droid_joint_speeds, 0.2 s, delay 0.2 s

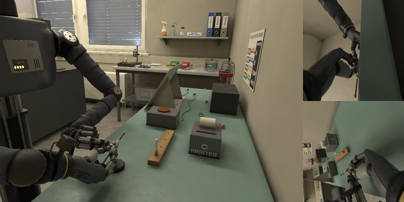R joints 55 47 -84 92 133 -23 51, 532 -45 930, -15 99 0, 70 11 -71, 4, tips 14 37 124, 23 54 125, 6 57 124, -10 43 56, -22 42 51. L joints 40 20 -101 97 -76 -79 47, 492 -19 927, 97 25 1, -21 83 -52, 6, tips 15 -37 125, 24 -58 126, 6 -58 125, -10 -40 65, -21 -39 59. Torso joints 734. Camera 853 -439 1244, -41 86 -29, 90 44 2

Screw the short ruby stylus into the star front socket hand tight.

[0.00, 0.00, 0.00, 0.00, 0.00, 0.00, 0.00, 1.00, 0.000, 0.000, 0.000, 0.000, 0.000, 0.000, 0.000, 0.000, 0.000, 0.000, 0.000, 0.000, 0.000, 0.000, 0.000, 0.50, -0.08, -0.06, 0.51, 1.88, -0.22, -2.42, 1.00, -0.003, -0.022, -0.007, 0.000, 0.016, -0.002, 0.000, 0.015, -0.003, 0.000, 0.001, -0.010, -0.001, -0.005, -0.006, 0.000]
